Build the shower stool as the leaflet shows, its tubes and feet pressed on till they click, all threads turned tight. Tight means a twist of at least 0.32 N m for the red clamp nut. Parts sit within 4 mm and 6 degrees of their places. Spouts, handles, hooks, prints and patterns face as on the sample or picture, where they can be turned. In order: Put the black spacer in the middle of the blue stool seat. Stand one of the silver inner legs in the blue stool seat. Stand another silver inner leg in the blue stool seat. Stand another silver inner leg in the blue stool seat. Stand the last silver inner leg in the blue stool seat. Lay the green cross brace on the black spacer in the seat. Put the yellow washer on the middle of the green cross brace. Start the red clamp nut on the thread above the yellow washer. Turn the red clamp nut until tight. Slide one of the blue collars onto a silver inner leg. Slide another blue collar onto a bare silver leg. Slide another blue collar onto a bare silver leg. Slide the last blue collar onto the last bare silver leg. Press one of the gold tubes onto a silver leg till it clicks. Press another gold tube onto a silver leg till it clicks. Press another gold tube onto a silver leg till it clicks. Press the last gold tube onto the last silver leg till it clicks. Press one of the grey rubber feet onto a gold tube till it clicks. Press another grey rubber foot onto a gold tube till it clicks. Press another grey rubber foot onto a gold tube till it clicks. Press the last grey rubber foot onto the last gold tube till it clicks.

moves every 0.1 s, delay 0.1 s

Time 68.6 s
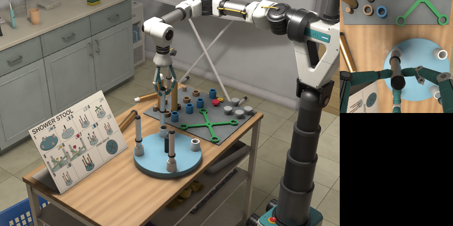C533 R488780730499600499539500408017t500487697i514509699m487508699e542701802

hold
hold
Rt500534486i448471466
hold
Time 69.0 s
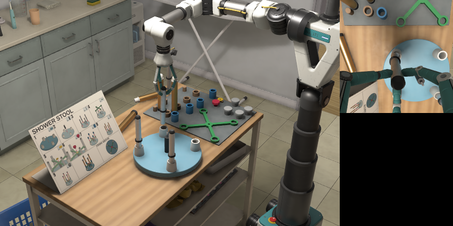C533 R489780731499600499538500408017t500486697i514509699m487508699e542700803

hold
R502503501497500499500
R502507502495500498500
R501511502495501498500
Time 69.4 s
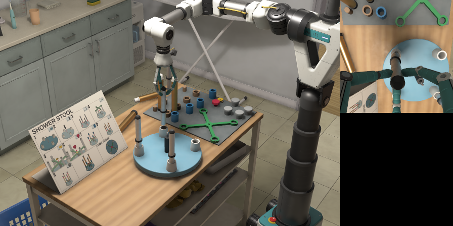C533 R489782731501600496538496408017t500486697i514509699m487508699e543700804

R501511501496501498500m551473466
R501514500497500499500
R502518500
R502521500
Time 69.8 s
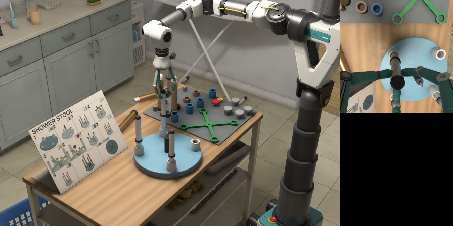C533 R489786731502600493538493408017t500486697i514509699m488508698e543700804

R502523500
R502521500
R502518500
R502515500
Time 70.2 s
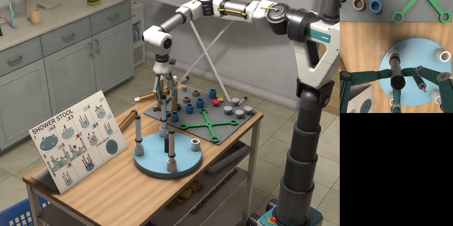C533 R489794731502600493538493408017t500486697i514509699m488508698e543702804

R502514500
R502510499
R502510500
R502510500t500533486i448472466m551473467
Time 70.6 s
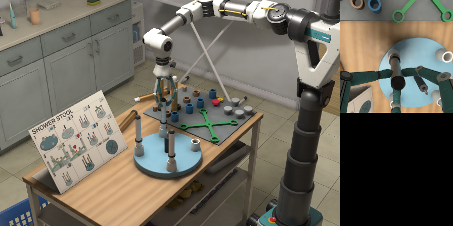C533 R489796731501600493538493408017t500486697i514509698m488508698e543702803

Rt500537482i451471469m548471469
hold
hold
R502506501
R502503501
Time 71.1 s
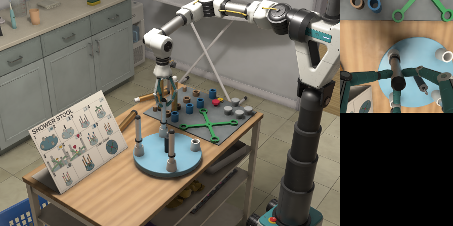C533 R489796731502600492538492408017t500487696i514509698m487508698e543702803

R502500501
R502497500
hold
hold
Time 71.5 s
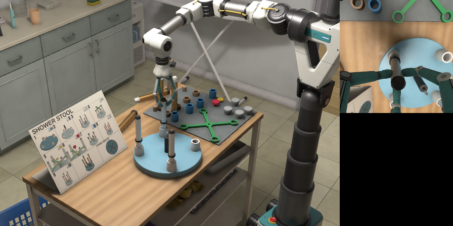C533 R489796731502600493538492408017t500487696i514509698m487508698e543702803

hold
Rt500519493i473484488m527484488
R502498499t500501500i500500501m500500501
R503498498t500499500i501500500m499500500
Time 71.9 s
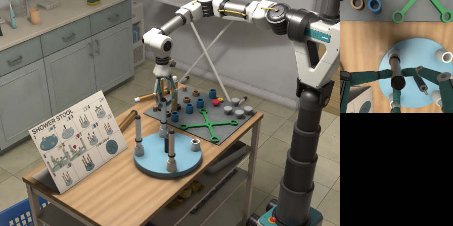C533 R489795731502600493538493408021t500485697i515510700m486509699e543702803

R503497498t500499500i501500500m499500500
R502489498t500499499i501500499m499500499
R502478499t500498499i501501499m499501499
R502461501t500489501i508505500m491505500
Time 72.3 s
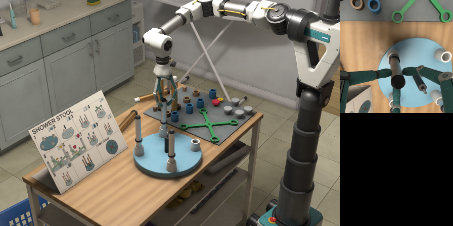C533 R489793730502600493538493408024t500483696i517510699m484510699e543702804

R502451505t500484503i512506501m488507501
R503452521501500500500t500488503m490505501
R504462539t500495501
R505478555
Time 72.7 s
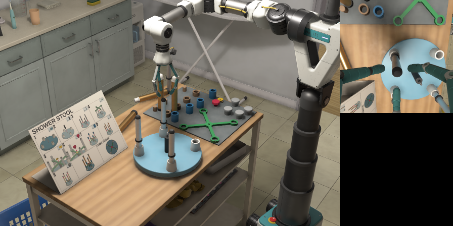C533 R490778736502600493538493408052t500468699i528516700m473516700e547696808

R506491564501500500500t500499500e533476530
R506500567
R506503567501500500500
R506504568
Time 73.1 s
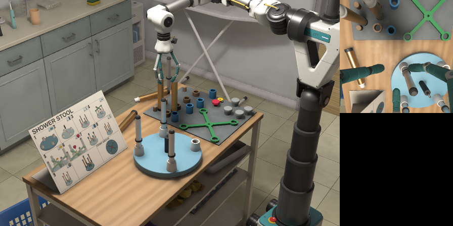C533 R491777758502600494538494408052t500467699i528516700m472516700e558688818

R506504568502500501500
R506504569
R506503568e525488513
R505503568e524492512
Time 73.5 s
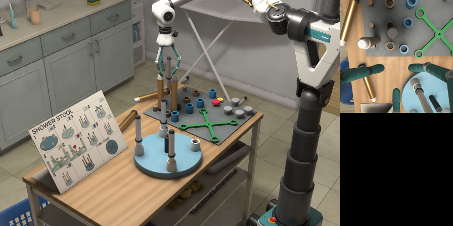C533 R492778785501600496538495408052t500467699i528516700m472516700e569681824

R505503567501500500500e520496510
R506504568502501500500
R506503568
R506504567502500501500
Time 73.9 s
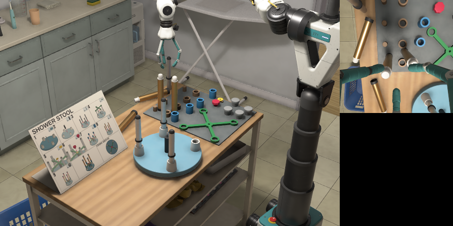C533 R493780809501600497538497408052t500467699i528516700m472516700e576679827

R505503568
R505504567
R505503568502500500500e503512503
R505504567e499513501
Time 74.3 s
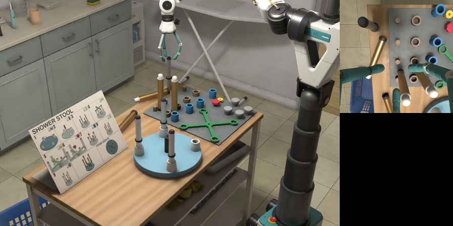C533 R495782832501600498538498408052t500467699i528516700m472516700e580679829

R505504566502500501500e494517501
R505508561
R505511553
R504516536
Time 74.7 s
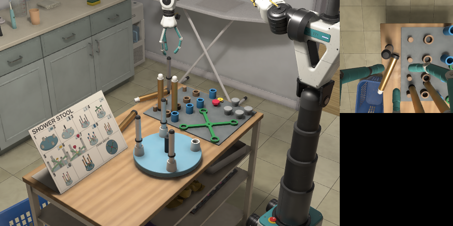C533 R496785853500600499538499408052t500467699i528516700m472516700e580683830

R502518520
R501514507
R501506501
hold
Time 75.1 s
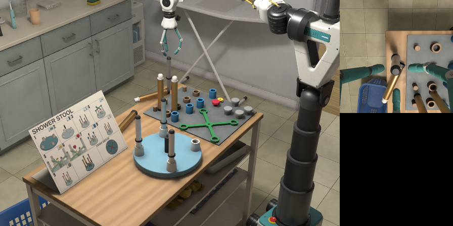C533 R496790857500600499538499408052t500467699i528516700m472516700e578686829

R502499498501500500500
hold
hold
R501507497
